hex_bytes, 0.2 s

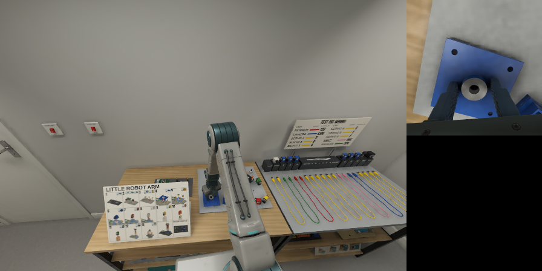R 51 825 493, 0 100 0, 89 0 45, 44. Base. Camera 858, 0 57 82, 100 0 0

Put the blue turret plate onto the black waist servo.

80080080080080080098D800800800
